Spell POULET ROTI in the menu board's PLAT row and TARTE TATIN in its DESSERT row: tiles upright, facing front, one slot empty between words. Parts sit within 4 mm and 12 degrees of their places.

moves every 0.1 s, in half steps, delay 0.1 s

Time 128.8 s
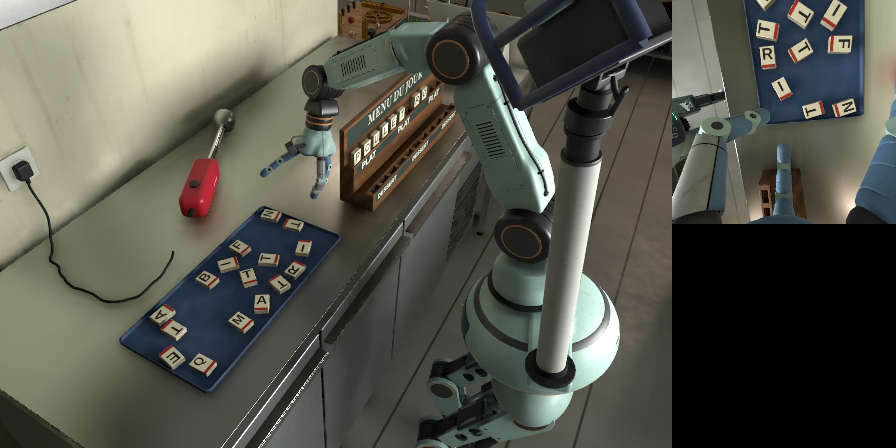C541 R477705510488596475458518589101t500473647i598557627m469518646e547608483

R400570435521486491500
R404576436522488493500
R421572444524492495500
R441562455523496497500
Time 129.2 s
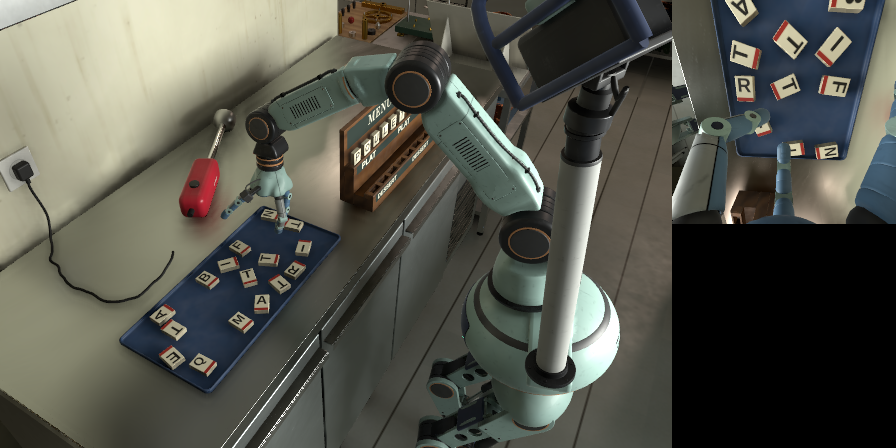C541 R456720496498599490450508586101t500473647i598557627m469518646e530621478

R465546473517498498500
R482530488
R493514496502500500500
R498506500
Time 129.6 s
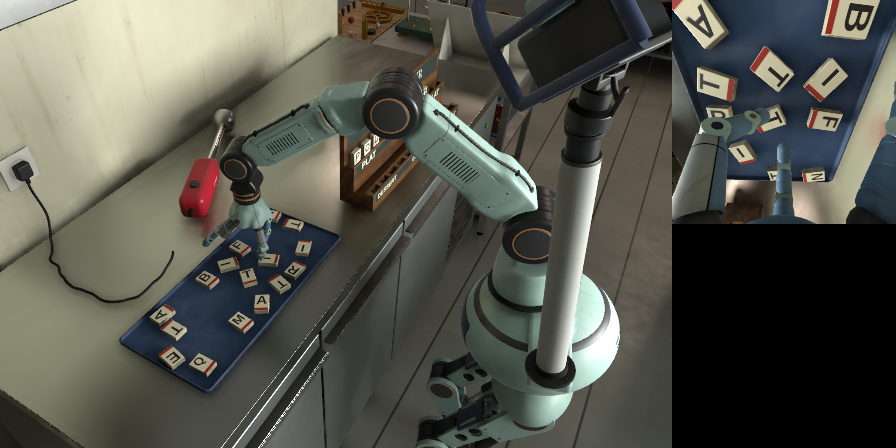C541 R449729491500600500449500586101t500473647i598557627m469518646e524627475

hold
hold
hold
hold
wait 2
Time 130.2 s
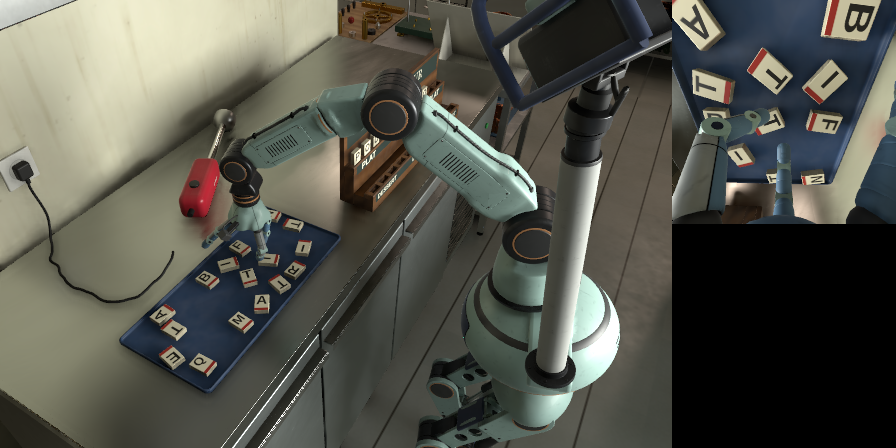C541 R449729492500600500449500586101t500473647i598557627m469518646e524627475

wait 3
R502504500
R502510500
R502518500500502500500
R502524499500504500500
R500526498
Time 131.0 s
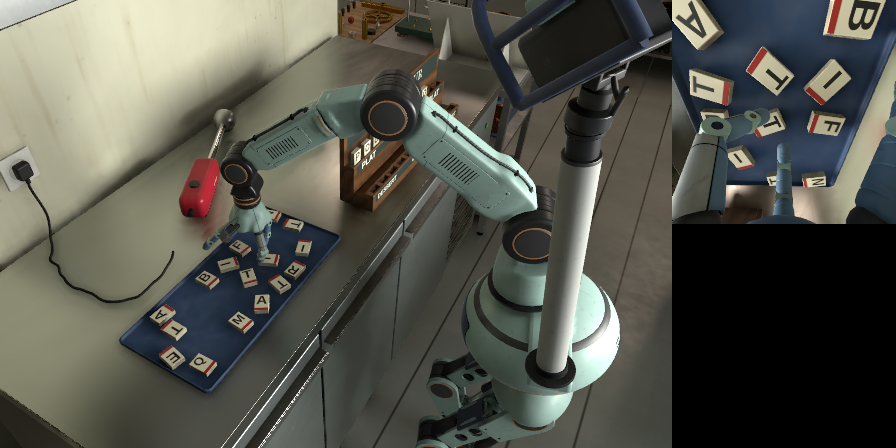C541 R449732492500600500450500586101t500473647i598557627m469518646e523628475

R500526500
R500520500
R500512500
hold
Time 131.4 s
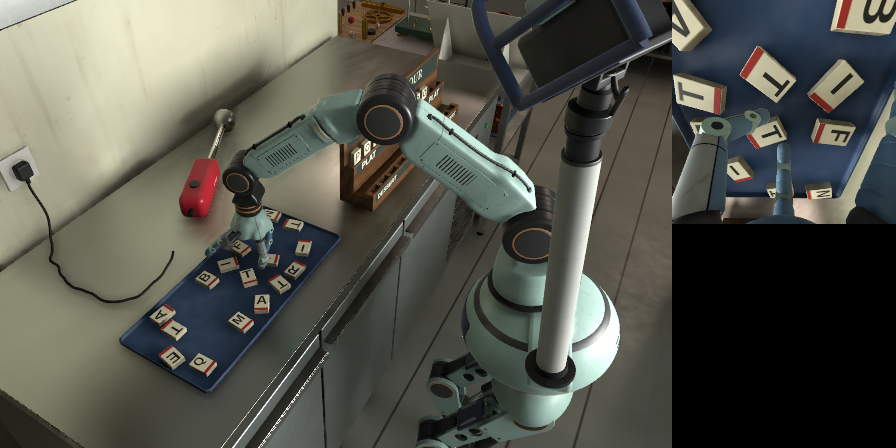C541 R449737491500600500450500587101t500473647i598557627m469518646e522630476

hold
hold
Rt500503499m509495500
hold
hold
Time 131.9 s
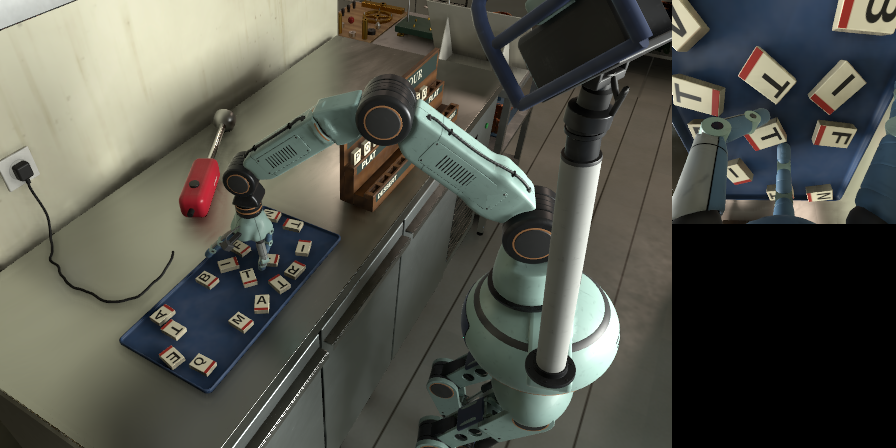C541 R449737491500600500450500587100t500473647i598557627m470517647e522630476

Rm504498500
Rt500502500m505497500
Rt500504499m507495499
Rt500505499m508494499
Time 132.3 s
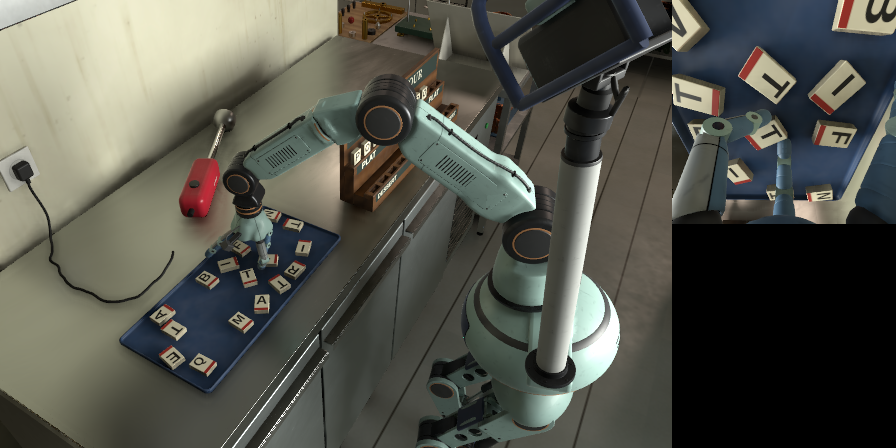C541 R449737491500600500450500587093t500475647i598557627m478514647e522630476

Rt500506498m508493497
Rm507492496
Rt500507497m505491495
hold
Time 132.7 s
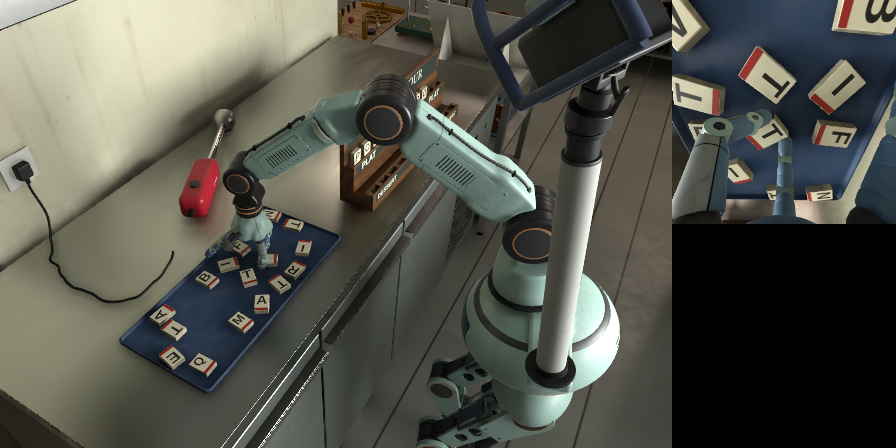C541 R449737491500600500450500587092t500475647i598557627m480514647e522630476

hold
R502488500
R506470501500500502500
R521446507495502505500
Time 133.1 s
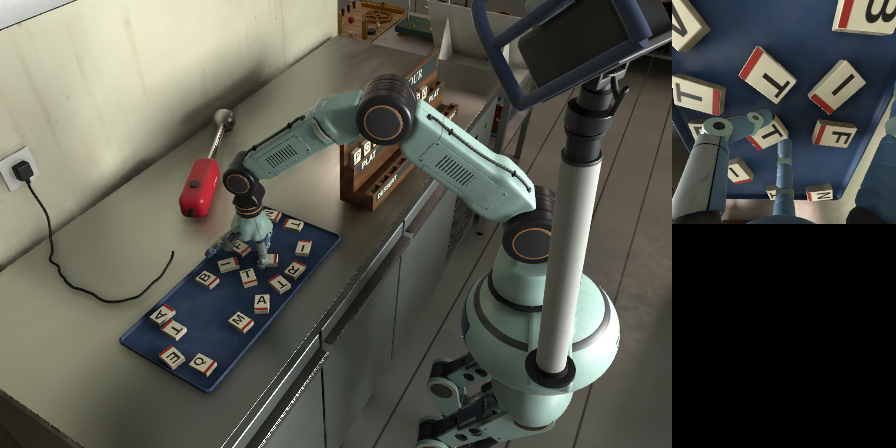C541 R450735491500600500450500587092t500476646i598557627m479513646e523628475

R541428516488504505500
R569416531482506506500
R590414544476508507500
R602420555476512507500
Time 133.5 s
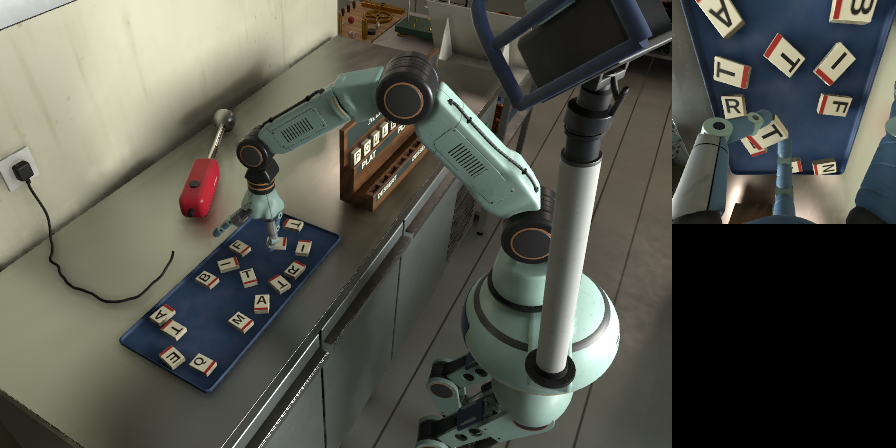C541 R461720496494599490453506588092t500476646i598557627m479513646e538613479

R608428563478516507500
R609438569481522510500
R608444573483524510500
R607450577485528513500
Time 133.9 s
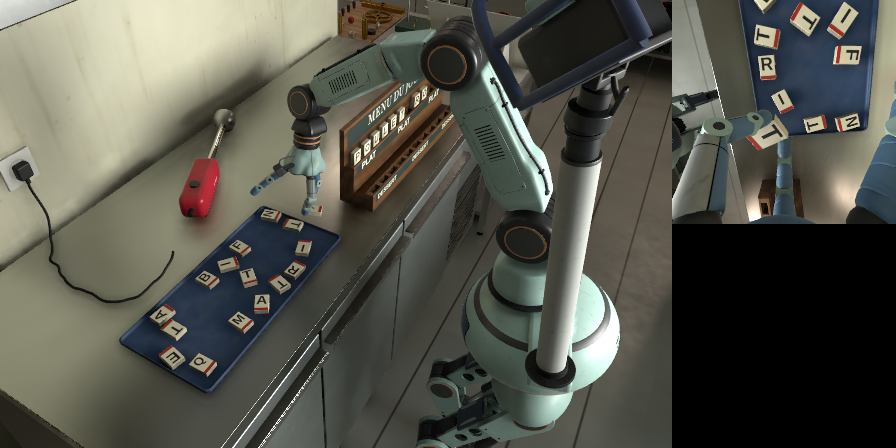C541 R483705509484596477464516592092t500476646i598557627m479513646e558602481

R606454581488530514500
R604460582492532517500
R601464584494532517500
R599468585497534520500
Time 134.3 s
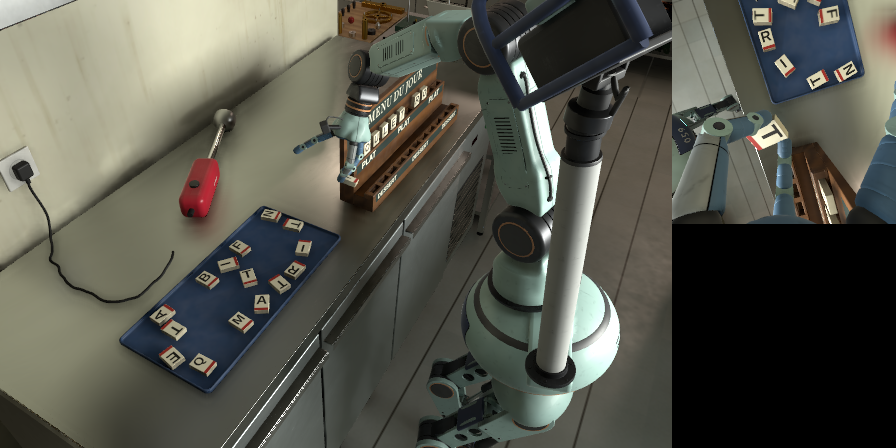C541 R505695526466591475483521596092t500476646i598557627m479513646e571597480

R596470587499534520500
R597472591503534521500
R595476593505532522500
R594480597507532522500
